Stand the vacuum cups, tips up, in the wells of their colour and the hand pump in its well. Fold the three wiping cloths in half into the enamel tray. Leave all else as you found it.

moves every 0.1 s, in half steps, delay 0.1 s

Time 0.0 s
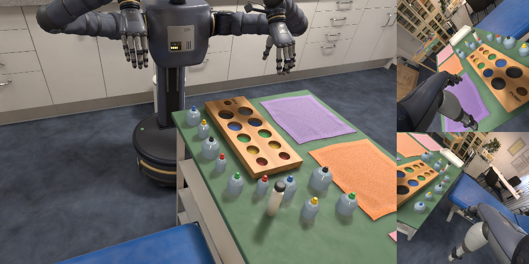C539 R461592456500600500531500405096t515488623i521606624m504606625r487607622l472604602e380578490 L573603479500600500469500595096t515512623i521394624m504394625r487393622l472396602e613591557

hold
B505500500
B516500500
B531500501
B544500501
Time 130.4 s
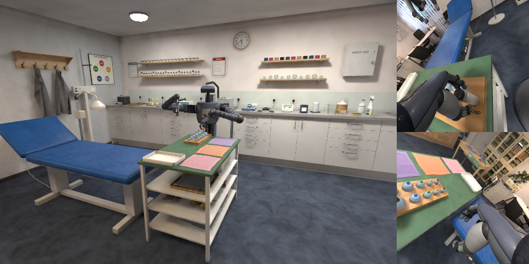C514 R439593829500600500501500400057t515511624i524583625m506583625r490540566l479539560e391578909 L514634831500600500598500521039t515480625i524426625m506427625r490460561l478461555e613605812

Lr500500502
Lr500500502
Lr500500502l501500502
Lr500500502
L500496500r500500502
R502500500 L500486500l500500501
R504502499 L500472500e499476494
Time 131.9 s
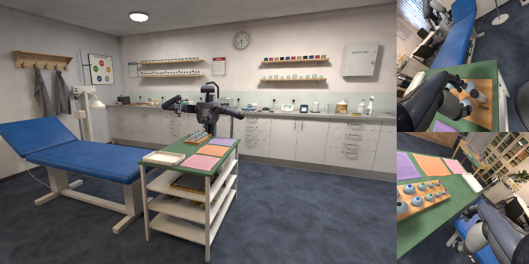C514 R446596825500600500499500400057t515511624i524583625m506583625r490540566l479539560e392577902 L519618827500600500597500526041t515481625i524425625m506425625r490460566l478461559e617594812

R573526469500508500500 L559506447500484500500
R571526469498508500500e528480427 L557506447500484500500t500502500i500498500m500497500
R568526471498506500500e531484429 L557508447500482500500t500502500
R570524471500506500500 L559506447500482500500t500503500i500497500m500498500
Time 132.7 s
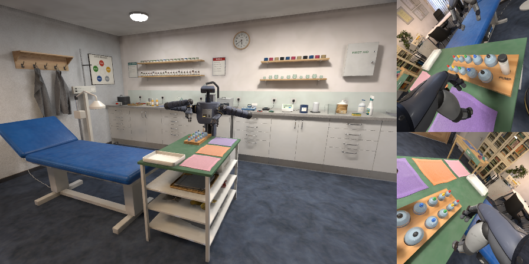C514 R477607811500600500489500401057t515511624i524583625m506583625r490540566l479539560e407572868 L545621803500600501587500549051t515486625i524420625m506420625r490460566l478461559e642595829

R570528471498508500500e559496437 L555512447498482500500e528490534
R568530473500506500500e558498443 L553514450500484500500i500499500m500498500
R564530472500506500500e559504447 L548516454500486500500
R562532472e557510453 L544518459500486500500
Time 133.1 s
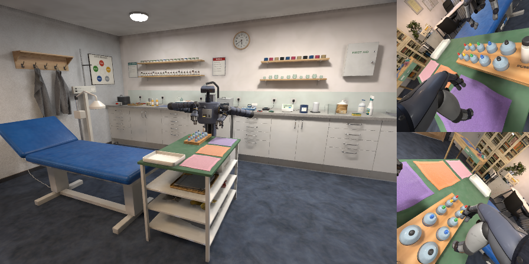C514 R493614805499600500483500401057t515511624i524583625m506583625r490540566l479539560e420572854 L557624791500600500580500560056t515489625i524418625m506418625r490460566l478461559e648594837

R560530474498504500500e558512457 L539518463498486500500
R560532476498506500500e558512461 L537518464498488500500
R560534476e557514465 L535520466500490500500
R558534475498504500500e556514469 L535522466500488500500
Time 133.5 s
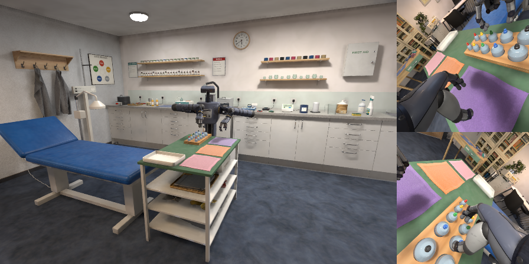C514 R506621799499600500479500402057t515511624i524583625m506583625r490540566l479539560e433574844 L566628783500600500573500568056t515489625i524418626m506417625r490460566l478461559e651594841

R557536477498504500500 L535522466498488500500
R557536477498504500500 L533522466498488500500
R558536475498504500500 L533524466500488500500
R556536475500504500500 L535524466500490502500
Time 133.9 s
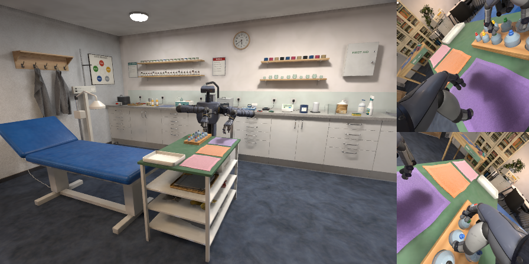C514 R519629793499600499476499403057t515511624i524583625m506583625r490540566l479539560e447578837 L574633775500600500567501574056t515489625i524418626m506417625r490460566l478461559e652595843

R555536477498504500500 L535524466498490500500
R555534479498504500500 L532524468498488500500
R551530478498504500500e558540489 L528522471500490500500
R543526481e547538492 L523518475500492500500
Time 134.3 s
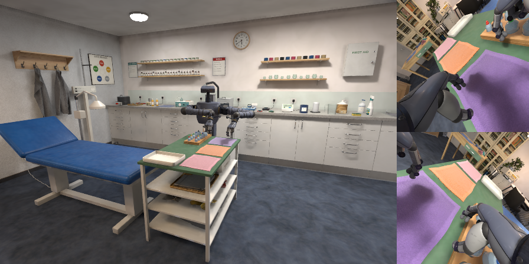C514 R532637788499600499473499404057t515511624i524583625m506583625r490540566l479539560e461583833 L581638767499600499560501580056t515489625i524418626m506417625r490460566l478461559e652596844

R532520488500502498500 L519514480498494500500
R519512492 L511508489498496500500
R506506499498502500500
R500500500 L500498500
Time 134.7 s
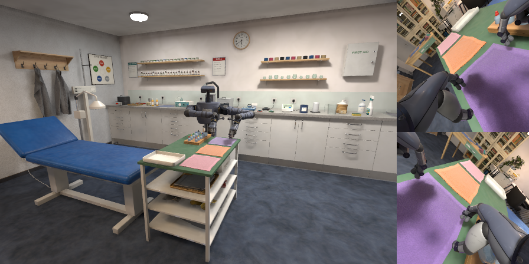C514 R539642784500600499471499404057t515511624i524583625m506583625r490540566l479539560e469589832 L586642763499600499556502582056t515489625i524418626m506417625r490460566l478461559e652597844

hold
hold
hold
R500510502 L498510502
R500522502 L498522502
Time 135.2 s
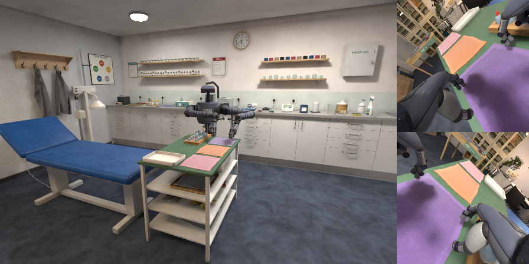C514 R540642784499600498471498404057t515511624i524583625m506583625r490540566l479539560e469589832 L586642763499600499556502583056t515489625i524418626m506417625r490460566l478461559e652597844

R500534500e498528502 L498534502
R500540500e497546504 L498540502
R498538500 L498538502
R498530500 L498530502
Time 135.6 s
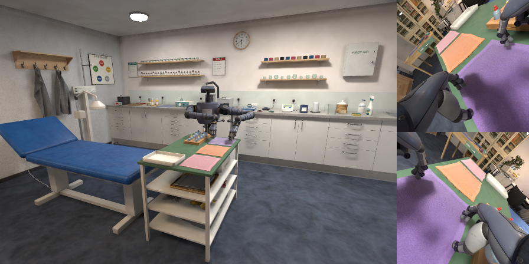C514 R540648784499600498471498404057t515511624i524583625m506583625r490540566l479539560e469595832 L585648763499600499556502583056t515489625i524418626m506417625r490460566l478461559e652598844

R500520502 L498520500
R500514502e497522504 L500514500
R500510500e499526504 L500510500
R500510500e499522504 L500508500
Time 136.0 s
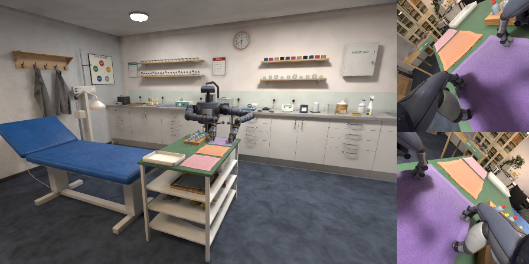C514 R539654785499600498471498404057t515511624i524583625m506583625r490540566l479539560e469600833 L585654763499600499556502583056t515489625i524418626m506417625r490460566l478461559e652599844

Re500510502 L500506502
hold
L500506500t501501500
hold
Lt501500500
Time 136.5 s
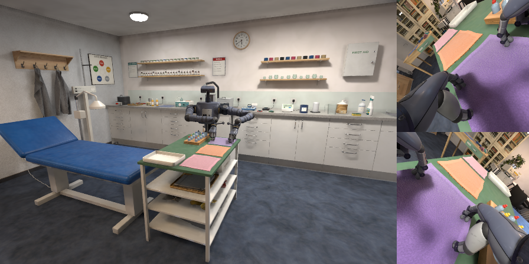C514 R539654785500600498471498404057t515511624i524583625m506583625r490540566l479539560e469603833 L585654763499600498556502583057t515489624i524418626m506417625r490460566l478461559e652599843

Rt501511499i500495500m500495499r500501499l500500499 Lt501490499i499504499m500504499r500500499l500500499
Rt501521497i499490499m500490498r500500497l501500497 Lt502480497i499509499m500509498r500500497l501500497
Rt502529494i499486498m500486497 Lt502471494i499513498m500513497
R498504498t502522496i499489498m500489498r500500497l501501497 Lt502476495i499512498m500512498r500500497l501499497
Rt501508499i500493500m500494500r500500497l501500497 Lt501490499i500508499m500507500r500500497l501499497
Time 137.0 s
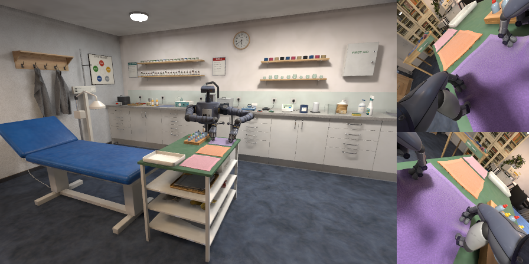C514 R540655785499600498471498404024t516533621i523572624m506571623r490540563l479539557e469603833 L585655763499600498556502583026t516468621i523427624m506428623r490460563l479461557e652600844

Rt499497502r500500497l500500498 Lt499502502i500504500m500503501
Rt499495502m500499501l500500498 Lt499505502m500501501r500500498l500500498
Rt499492502i500499500m500501501r500501500l500501500 Lt499508502i500500501m500499501r500499500l500500501
Rt499487502i500504500m500506501r500500502l500500502 Lt499513502i501496501m500495501r500500502
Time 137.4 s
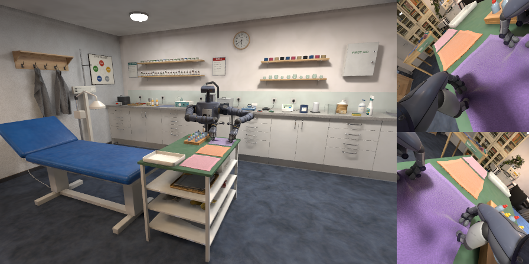C514 R539654784499600498471498404020t516534622i523570625m506568624r490540560l479539554e469603833 L585655763499600498556502583019t516465622i523431624m506432624r490460560l479460554e652600843

Rt499484502i501507500m500509501r499501505l500501504 Lt499517503i501493501m500492502l500499504
Rt499485502i501507501l500500503 Lt499516502i501492500m500492501r500500502l500500503
Rt500487501i501507500m500506501l500500503 Lt500514501i500492500m500493501r500500502
Rt500489501i500505500m500504501r500500502 Lt500513501m501494501r500500502l500500501
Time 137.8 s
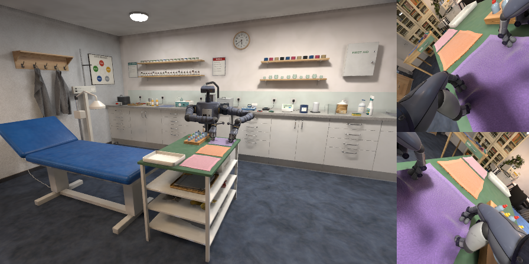C514 R539654784499600498471498404038t515522624i524575625m506576625r490541565l479540558e469603833 L585654763499600498556502583038t515477624i524425625m506425625r490460563l479460558e652599844

Rt500489501i500504500m500504501 Lt500512501i500496501r500500502l500500501
Rt500496501m500502501l500499501 Lt500505501i500501501m500500501r500500502l500501502
Rt500505500i500497500m500498500r500500499l500499500 Lt500493499i500503500m500503499r500500501l500501501
Rt501514498i499492500m500493499r500500497l501500498 Lt501482497i499508499m499508498r500499498l501500498
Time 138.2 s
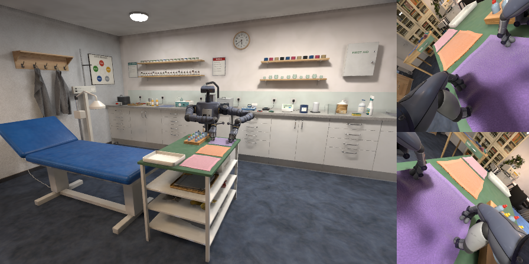C514 R539654784500600498471498404043t515520624i524579625m506577625r490541566l478539560e469602833 L585654763499600498556502583045t515482624i524422626m506423626r490460566l478461559e652599843

Rt502523494i499488498m500489497 Lt502472493i499513497m499513496r500500497
Rt502525493i499487498m500488497r500500497l501501497 Lt503469491i499515497m499514496r500500497
Rt501516495m500491498r500500497 Lt502482494m500510498r500500497l500500498
Rt500502501i500495500m500497500l501500498 Lt500498501i500505500m500504501r500500497l500500498
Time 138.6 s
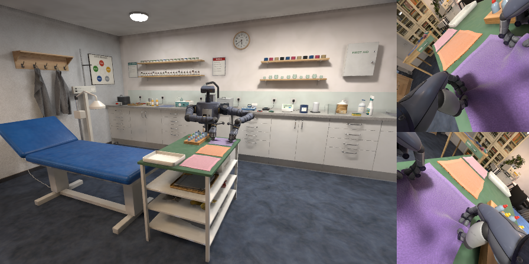C514 R539655784499600498471498404009t517543619i523567624m506565622r490541563l479540557e469603833 L585655763499600499556502583005t517455618i523434623m505436622r490460563l479460557e652600844

Rt499495503i500498500m500500501l500500499 Lt499504502i500502500m500501501r500500498
Rt499488505i500501501m500504502r500500501l500500501 Lt499512504i500499501m500497501r500500502l500500501
Rt499483504i500504501m500506502r500500502l500499502 Lt498520505i501495501m501494502r500500504l500501503
Rt499483503i501504501m500507502l500499503 Lt499520505i501494502m501493503
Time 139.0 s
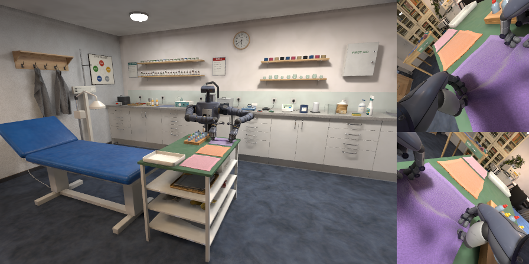C514 R539655784499600498471498404014t516537622i523567625m506565624r490540562l479540556e469603833 L585655763499600498556502583011t516461621i523435624m506436623r491460562l479460556e652600843

Rt499485502i501505501m500506502r500500502 Lt499516503i501494501m501493502l500500502
Rt499487502r500500502l500500502 Lt499513502i501495501m500494501r499500502l500500502
Rt499489501i500504500m500504501r500500502 Lt499512501i500495500m500495501
Rt499490501i500504500r500500502 Lt499511501i500496501m500496501r500500501
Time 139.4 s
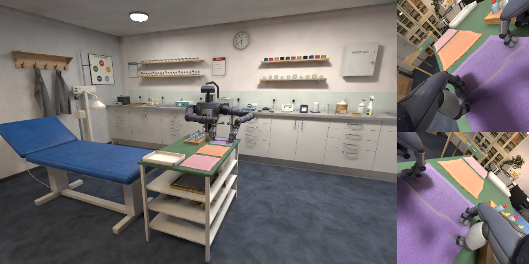C514 R539654784499600498471498404030t515525624i524570625m506570625r490540565l478539559e469603833 L585654763499600498556502583031t515475624i524429625m506429625r490460565l479461559e652599844

Rt499493501i500501501m500501501 Lt500498500i500501500m500501500
Rt500505500i500497500m500497500 Lt501485498i499508499m500506499r500500498l501499498
Rt502519496i499491498m500491497r500500497l501501498 Lt503473493i499514497m499512496r500500497
Rt503531490i498485496m499485494 Lt504466487i498516495m499515494r500500497l501500497
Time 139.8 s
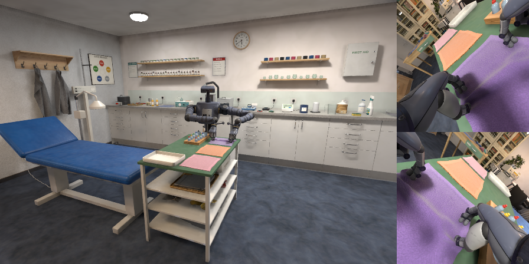C514 R539654785500600498471498404031t515524624i524570626m506570626r490540566l478539559e469602833 L585654763499600498556502583025t515471624i523432625m506431625r490460565l479461559e652599844

Rt504532487i498484495m499485494r500500497l501501497 Lt503476490i499513496m499512496r500500497l500500497
Rt502516494i499490498m500491498r500500497 Lt501491497i499506499m500506499r500500497
Rt501507498i500494499m500496500l500500498 Lt500494498i500505499m500504499r500500497l500500498
Rt500504499i500495499m500498500r500500497l500500498 Lt500495499i500505500m500504500r500500497l501499498
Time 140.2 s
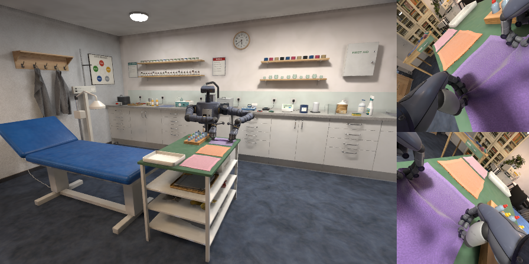C514 R539655784499600498471498404001t517544620i522561624m506559622r490540562l479540556e469603833 L585655763499600498556502583005t517458620i523438624m506438623r490460561l479460555e652600844

Rt500503500i500495499m500498500l500500498 Lt500496499i500504499l501499498
Rt499500501i500496500m500499501r500501497l500501498 Lr500499497l500499498
Rm500498500l500501498 Lt500493498i499506499m500505498l500500498
Rt500505499i500494499m500496499r500501498l500501498 Lt501487495i499509498m500509497l500499498
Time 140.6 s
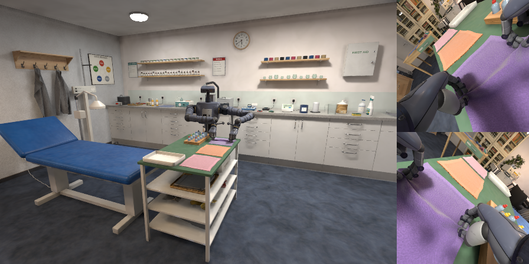C514 R539654784499600498471498404002t517543621i523560625m506559624r490541559l478541553e469603833 L585654763499600498556502583005t517458621i523439624m506438624r490459558l479459553e652600844

Rt500508497i499493498m500495498r500501498 Lt501481491i498512496m500511495r499499499l500499499
Rt501518492i498488496m499490496 Lt502477489i498514495m499514494r499498499
Rt502523488i498484494m499487494r499501499 Lt502476488i498515495
Rt502524488 Lm499514494
Ri498484494m500488494r500501499 Lt503475487i498516494m500515493
Rt503524487i497484494m499487494l500501499
Rt503525487i496483494 Lt503474487i498516494m500515493
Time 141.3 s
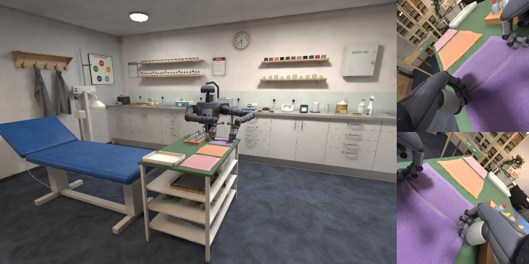C514 R539654784499600498471498404000t516544621i524559625m506556623r490542556l478541552e469603833 L585654763499600498556502583003t517458622i523440625m505440624r490458556l478458551e652599844

Ri496483493
Ri497483493m501487493
R500502500t504526486m501487493 L500502502i498517493m499516492
R500494500i497482493 L500496502t502474486
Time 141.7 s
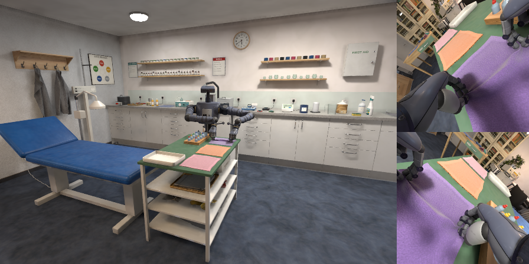C514 R540654784499600498471498404000t516544622i524559625m505555624r490543556l478542551e469603833 L585654763499600498556502583003t517457622i523440625m506440625r490458556l478458551e652599844

R500488500m499486493 L500488500
R500484502 L500482500
R498480502 L500480500
R498480500t503527486i496483493 L500480500
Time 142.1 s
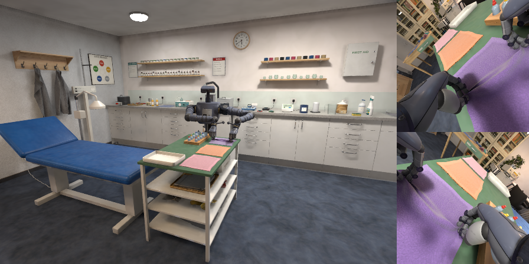C514 R540652784499600498471498404000t516544622i525557625m507555624r490543556l478542551e469602833 L585652763499600499556502583003t517458622i524440625m506440625r490458556l478458551e652599844

R500480500 L500480500
R500480500t503527486 L500478500
R500476500m498486493 L500474500
R500468500t503528485 L500468500
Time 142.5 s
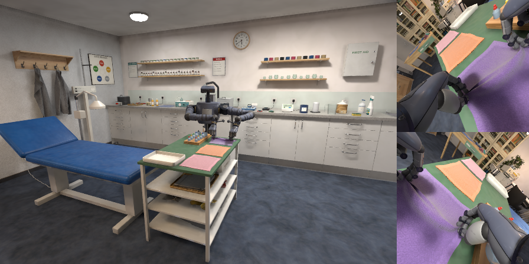C514 R539648784499600498471498404000t516544622i525557625m507555624r490543556l478542551e469599833 L585648763499600499556502583003t517458622i524440625m506440625r490458556l478458551e652598844

R500464500i495482492 L500464500
R500464502m496485492e498474498 L500464500
R500464502e496460497 L500464500
R500464500e498456498 L500464500
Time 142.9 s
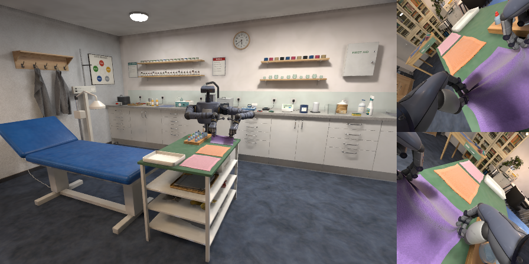C514 R539640785499600498471498404000t517544622i527556625m507554624r490543556l478542551e469595832 L585640763499600499556502583003t517458622i524440625m506440625r490458556l478458551e652596844

R498464500i494486494m504487493 L500464500
R498464500e500472500 L500464500e500496498
R498464500e500462500 L500464500e499490496
R500464500i496484493e500458502 L502464500
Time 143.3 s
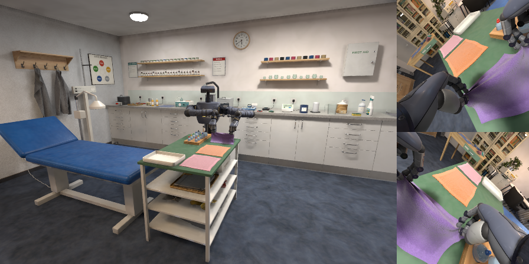C514 R539632784499600498471498404000t514545622i524555625m501553624r490543556l478542551e469587832 L585632763499600498556502582003t518458622i524440625m506440625r490458556l478458551e652595843

R500464502e500468502 L500464500
R498464502e500474502 L500464500
R498464500e501460504 L500462498
R498464500e499458506 L500464500
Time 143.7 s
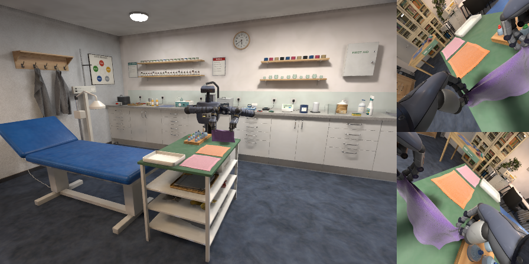C514 R540624785499600498471498404000t514545622i526554625m501553624r490543556l478542551e469580832 L585624763499600498556502583003t518458622i524440625m506440625r490458556l478458551e652593842

R500464500e501472504 L500466500
R500468500e499480504 L500468500
R500478500 L500476500
R498488500
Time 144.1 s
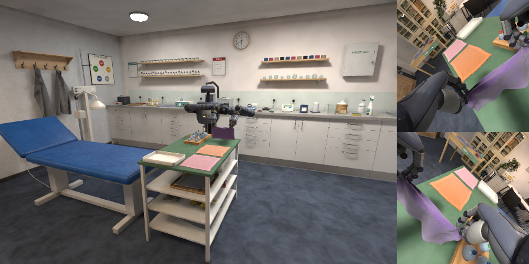C514 R540617784500600498471498404000t514545622i526554625m501553624r490543556l478542551e469573833 L585617763499600498556502583003t518458622i524440625m506440625r490458556l478458551e651592840

hold
hold
hold
L500498500
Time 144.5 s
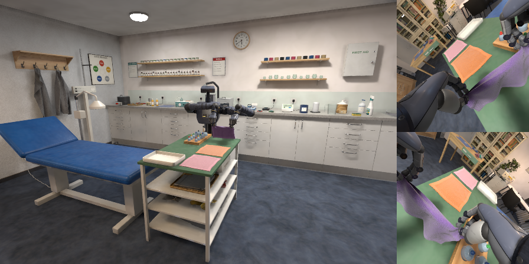C514 R539615784499600498471498404000t514545622i526554625m501553624r490543556l478542551e469572834 L585616763499600499556502583003t518458622i524440625m506440625r490458556l478458551e650592840

hold
hold
hold
hold
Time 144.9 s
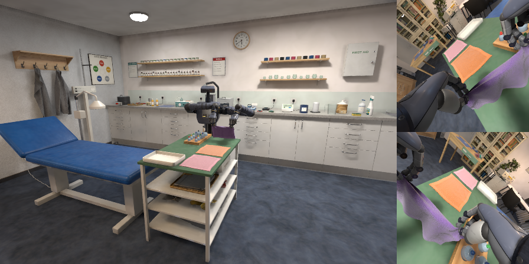C514 R539615784499600498471498404000t514545622i526554625m501553624r490543556l478542551e469572834 L585615763499600499556502583003t518458622i524440625m506440625r490458556l478458551e650592840

hold
hold
hold
hold
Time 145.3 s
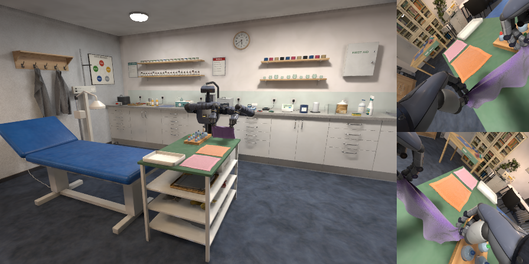C514 R539615784499600498471498404000t514545622i526554625m501553624r490543556l478542551e469572834 L585615763499600499556502583003t518458622i524440625m506440625r490458556l478458551e650592840

hold
hold
hold
hold
